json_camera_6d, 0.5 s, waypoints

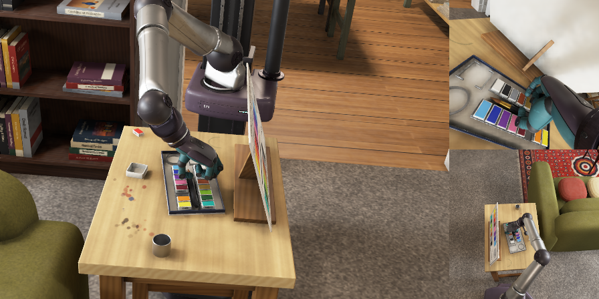R -64 76 1393, -9 85 52, 99 1 14, 16, tips 17 25 107, 17 69 108, 6 43 73, -10 39 64, -21 40 58. Base. Camera 818, 9 -85 -52
{"arm": {"position": [-0.064, 0.076, 1.393], "rotation": [-0.116, -0.525, 0.843, 0.989, 0.015, 0.145], "gripper": 0.016, "thumb": [0.017, 0.025, 0.107], "index": [0.017, 0.069, 0.108], "middle": [0.006, 0.043, 0.073], "ring": [-0.010, 0.039, 0.064], "little": [-0.021, 0.040, 0.058]}, "base": [0.000, 0.000, 0.000]}

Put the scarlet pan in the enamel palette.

{"arm": {"position": [-0.178, -0.011, 1.515], "rotation": [0.458, -0.427, 0.780, 0.885, 0.304, -0.354], "gripper": 0.020, "thumb": [0.017, 0.022, 0.106], "index": [0.016, 0.072, 0.107], "middle": [0.006, 0.043, 0.074], "ring": [-0.010, 0.039, 0.065], "little": [-0.021, 0.040, 0.058]}, "base": [0.000, 0.000, 0.001]}
